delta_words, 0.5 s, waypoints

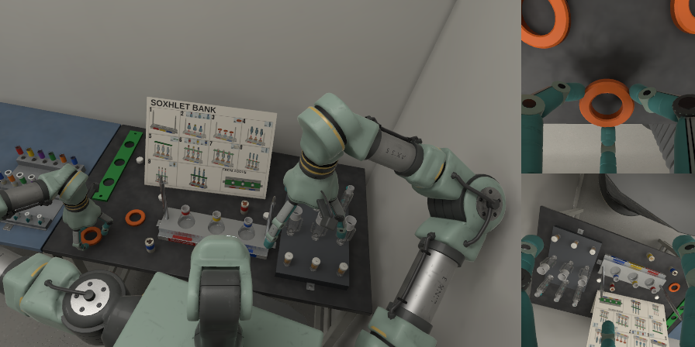R 136 577 410, 0 100 0, -95 0 31, 142, tips 0 -82 147, 71 41 147, -71 41 147. L -403 972 591, 0 100 0, 93 0 36, 55, tips 0 34 146, 32 -18 146, -31 -18 146. Base. Camera 1008, 8 74 67, 99 -10 0

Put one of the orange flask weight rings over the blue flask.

R near 1 tipaway 0 L right 145 up 131 near 25 tipaway 0 close 15t500491498i488507497m512506497
